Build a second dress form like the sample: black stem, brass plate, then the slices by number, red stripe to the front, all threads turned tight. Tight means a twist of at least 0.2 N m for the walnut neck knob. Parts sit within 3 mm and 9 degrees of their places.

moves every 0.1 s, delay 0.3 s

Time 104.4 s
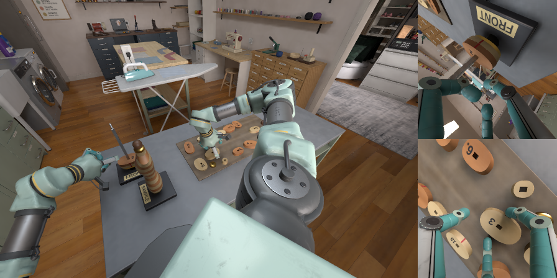C543 R510643388526593525434536434071t500457646i538522646m462522646e558558363 L402619354507551586471584453009t500500647i517491608m484490608e411606235 E441542

Rt500505499i494497499m506498499 L505463502521513523500
Rt500506499i493497499m508497499 L505465502519513521500
L503472501515511517500
R501498499 L502480500510508512500
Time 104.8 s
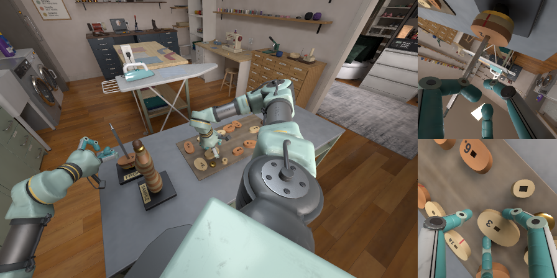C543 R509643388525593526434536434062t500461646i534519646m465519646e558558364 L404607355507532594446581476009t500500647i517491608m484490608e409606232 E441542

L502488499506505507500
hold
R501498499500501500500
hold
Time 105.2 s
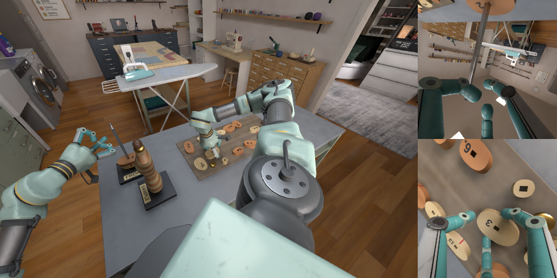C543 R510643388525593526434536434056t500467645i533517646m466517646e558558364 L405597356515516598428569499009t500500647i517491608m484490608e407604231 E441542

hold
hold
R500497498
R500494498
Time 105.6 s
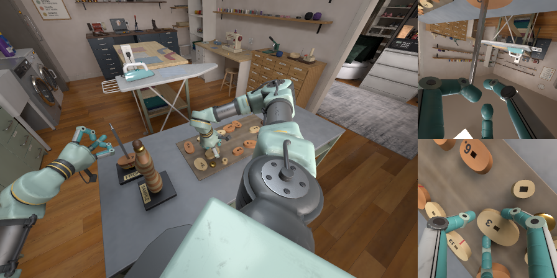C543 R510643388526593525434536434056t500467645i533517646m467517646e559558363 L405595357516514598426567503009t500500647i517491608m484490608e406604231 E441542

R499487498
R497480498
R490471496500501500500
R482464494500502500500
R470458491500503500500
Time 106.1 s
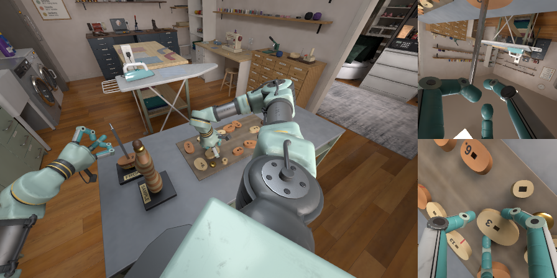C543 R509641388526593525434536434056t500467645i533517646m467517646e559558363 L405595356516514598426567503009t500500647i517491608m484490608e406604231 E441542

R461456488500504500500
R454455486500505500500e456480511
R452454486500506500500e450478511
R451454486500506500500e449474508
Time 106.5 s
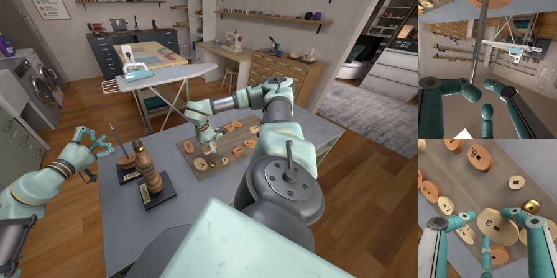C543 R504631387526593525432536436056t500467645i533517646m467517646e556556364 L405595357516514598426567503009t500500647i517491608m484490608e406604231 E441542

R451453486500506500500e448475505
R452455485500506500500 L502499498
R452454485500506500500
R451454485500506500500
